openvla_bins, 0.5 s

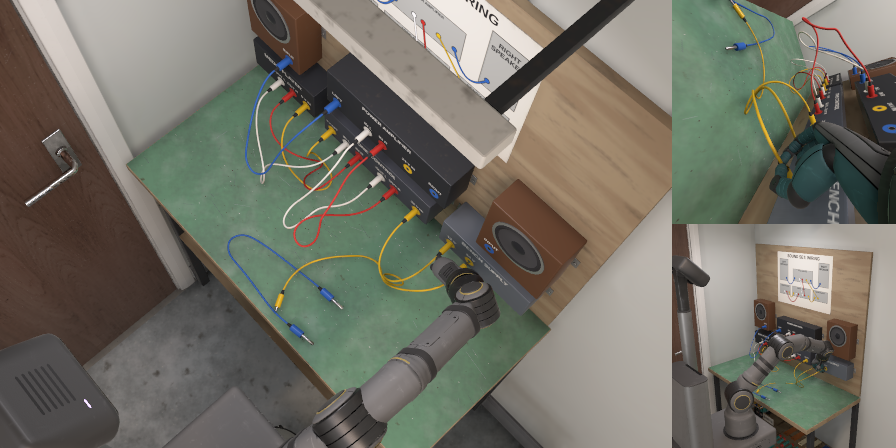R 226 101 1559, 36 16 92, -62 -69 36, 0, tips 14 32 90, 16 44 92, 5 39 52. Base. Camera 1593, 0 -39 -92

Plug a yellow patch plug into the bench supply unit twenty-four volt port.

130 126 129 128 128 128 2 128 130 127 129 126 127 128 127 129 128 128 128
